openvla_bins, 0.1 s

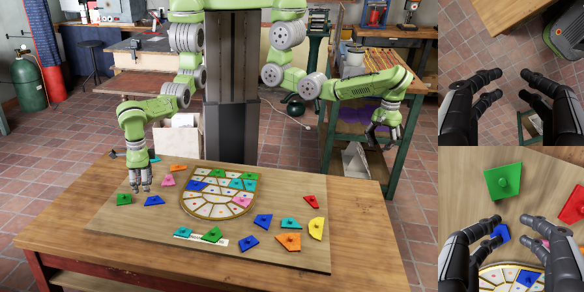R -253 131 1107, 2 87 49, -5 -49 87, 26, tips 18 -21 147, 18 21 147, -18 21 146, -18 -21 146. L 598 -4 1237, 1 87 49, -72 -34 61, 26, tips 18 21 147, 18 -21 147, -18 -21 147, -18 21 147. Base. Camera 716, -1 -87 -49

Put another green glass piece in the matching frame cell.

117 132 127 128 127 127 52 128 128 128 128 128 128 128 128 128 128 128 128 128 128 128 128 128 128 52 128 128 128 128 128 128 128 128 128 128 128 128 128 128 128
